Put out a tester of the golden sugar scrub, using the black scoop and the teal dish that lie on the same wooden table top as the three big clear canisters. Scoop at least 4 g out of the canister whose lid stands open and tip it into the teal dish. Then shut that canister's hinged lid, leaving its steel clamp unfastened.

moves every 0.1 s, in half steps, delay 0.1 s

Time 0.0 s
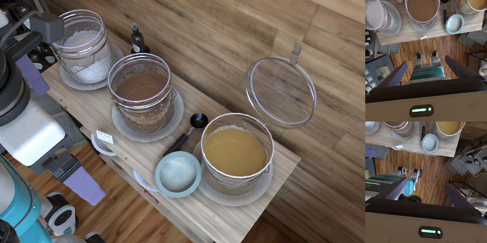C560 R450602292500600501576501435128e445568225 L411614348500600500576500435128e348566385

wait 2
R506502498500502500500
R512504496503506500500
R520506493504510499500
R527510490507512500500e500516480
R533514488507514500500e499520476
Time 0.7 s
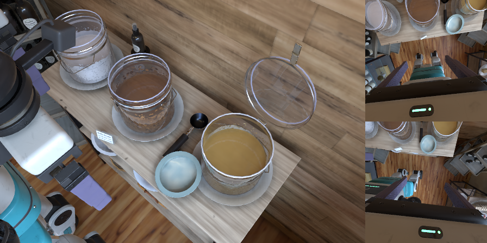C560 R454604291500600504571503430128e446571222 L411614348500600500576500435128e348567385

R538518484509518498500e502524473
R545524484510520500500e507530470
R548528481510522500500e510536470
R553534480511522502500e512542469
R556542481511522502500e512548469
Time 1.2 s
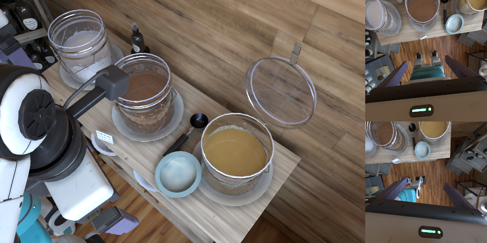C560 R465610287501599512558510419128e448578216 L411614348500600500576500435128e348566385

R555550484511522502500e516552471
R555556486510522503500e518556474
R554564492510522503500e522560479
R550570500508520504500e525564484
R547574510508516504500e528564491
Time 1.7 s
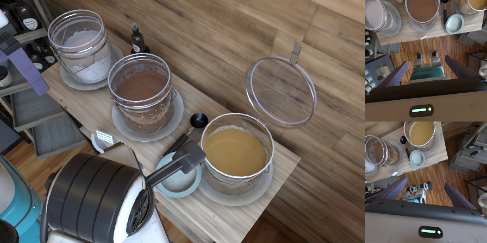C560 R480626283501597523539521410128e453594208 L411614348500600500576500435128e348566385

R542578519507512502500e530564497
R534580529504510502500e535564506
R526582541504506502500e536560515
R518580551504502499500e540562523
R513574560503498498500e542556529
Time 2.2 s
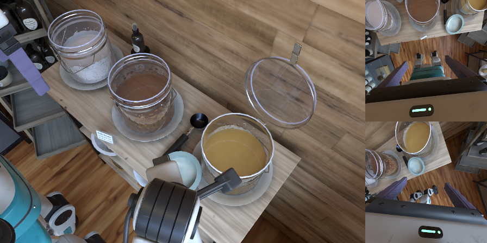C560 R490650293500596529530528409128e464615210 L411614348500600500576500435128e348567385

R504568569502496496500e543544538
R498564574501492492500
R492556579502490489500
R486548581502488489500e538524554 Le498500501
R482540579502486486500e535512554
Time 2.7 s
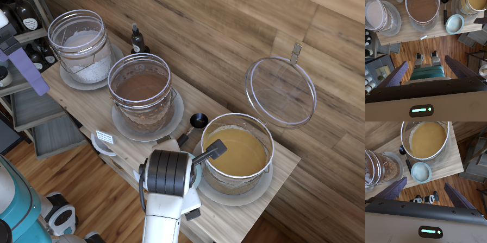C560 R490666312504595530538526411128e474625220 L411614348500600500576500435128e348566385

R478534581501484482500e533502558 Le500500500
R475532574501482482500e530496557
R478524567501482482500e525492554
R476520561501482482500e521488552 Le500498503
R476514555501482482500e517482550 Le501502502
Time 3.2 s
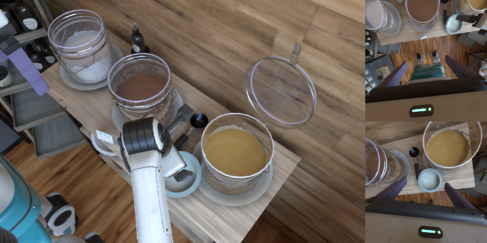C560 R484674332515594532556519419128e483626236 L411614348500600500576500435128e348566385

R479510548501484482500e514480545
R481508542501486482500e510476540
R482508536502486483500e506474538
R484504529501486484500e506480531
R488504524500488487500e503478528
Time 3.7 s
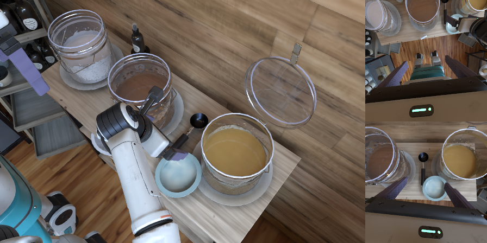C560 R478677344526590535569508428128e486620249 L411614348500600500576500435128e348567385

R492504519500490487500e502482523
R492502516502492489500e502486516
R494502512501494492500e501488514
R498500507499496496500e500490510
R497500502499498498500e499494508
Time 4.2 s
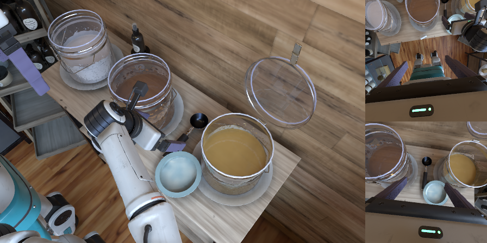C560 R476677349532587538575501434128e487615255 L411614348500600500576500435128e348567385

hold
R500500500
hold
hold
R504510505502498499460
R510524513505498496460
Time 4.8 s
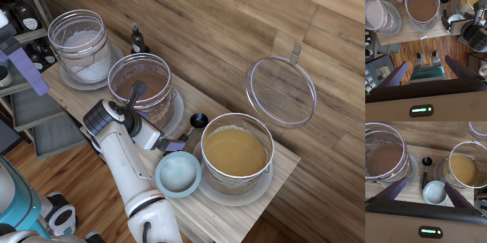C560 R476678349533587538576500435128e487614256 L411614348500600500576500435128e348567385

R520542523508500494460
R527558530508500491460
R531570534508500491460
R530576537511500492466
R528576534510500493500
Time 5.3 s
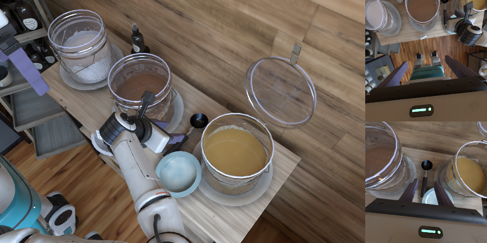C560 R483693357538582544576500435045e488621260 L411614348500600500576500435128e348567385

R523572528506498495500e501528524
R517566520e498528524
R512560516e498528521
R508552511
R506546505
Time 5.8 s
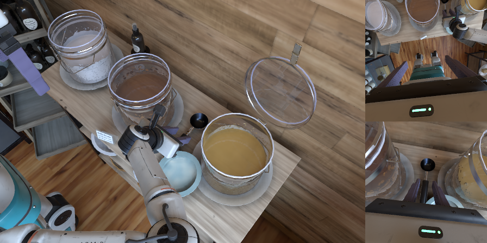C560 R488713363540579547577500436042e488631267 L411614348500600500576500435128e348567385

R503536500
R500528500
R500518500
R500510500
R500504500
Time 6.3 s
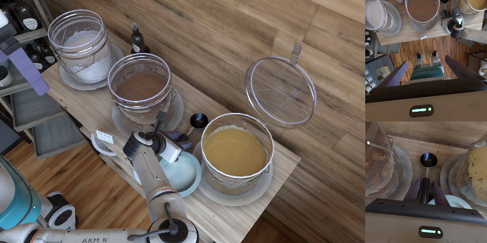C560 R488720364540579547577500436042e487635268 L411614348500600500576500435128e348567385

hold
hold
R500500500500500500460
R500500500500500500460
R500500500500500500460
R500500500500500500466
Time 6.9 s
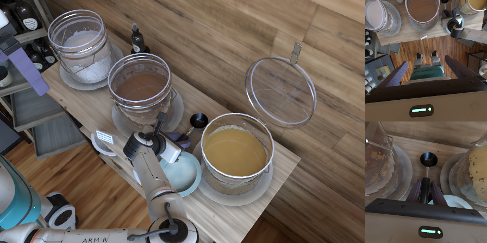C560 R488720364540579547577500436027e487635268 L411614348500600500576500435128e348567385

hold
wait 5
R497498502
R496498505
R493496510500502500500
R490492513
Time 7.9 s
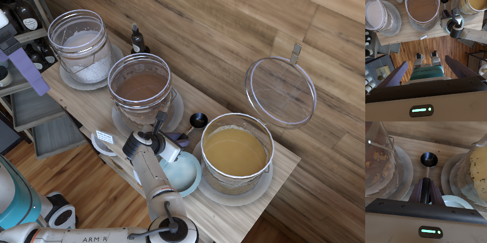C560 R488720364540579547576500435026e487635269 L411614348500600500576500435128e348567385

R488484511
R490470510
R492452503498500501500
R494436495495500504500
R498422487494500505500
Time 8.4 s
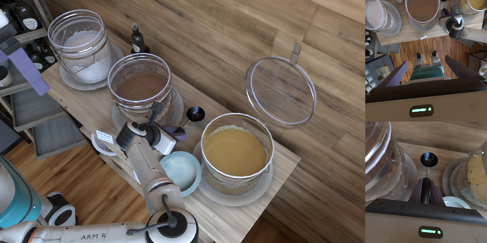C560 R485711366540579546576500435026e487632271 L411614348500600500576500435128e348567385

R500414483490500507500
R500408480489500508500
R500404477487500510500e497444482
R502404476488502511500e496446481
R503404478488502511500
